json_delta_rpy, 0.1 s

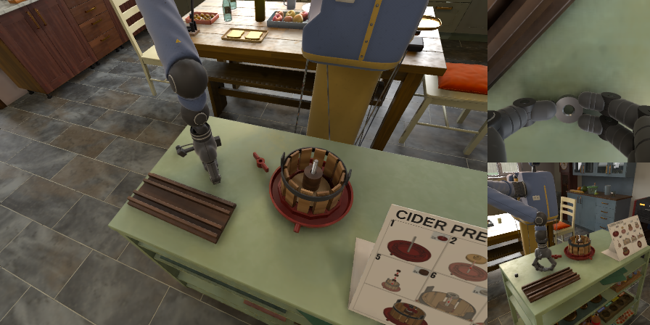R 763 -303 3, 1 0 -100, -71 -71 -1, 26, tips 0 -27 158, 15 21 160, -15 23 160. Camera 1145 64 652, -55 -34 -77, -43 90 -9

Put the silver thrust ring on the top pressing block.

{"arm": {"grip": 0.07, "thumb": {"thumb_x": 0.0, "thumb_y": 2.4, "thumb_z": -0.7}, "index": {"index_x": 0.0, "index_y": -2.0, "index_z": -1.0}, "middle": {"middle_x": 0.0, "middle_y": -2.5, "middle_z": -1.2}}}
